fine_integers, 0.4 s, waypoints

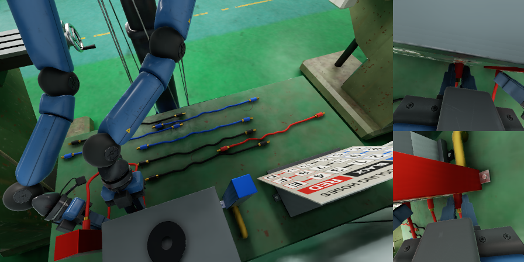R 626 -278 63, 47 57 -67, 2 -77 -64, 15. L 625 -155 124, 49 1 -87, 1 -100 -1, 15. Base. Camera 727 11 667, -49 11 -87, 28 96 -4
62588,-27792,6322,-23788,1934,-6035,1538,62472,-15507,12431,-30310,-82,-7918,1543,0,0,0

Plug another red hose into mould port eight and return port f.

62069,-27766,6342,-23697,1969,-6396,0,61983,-15482,12353,-30271,-118,-8223,0,132,-2,13
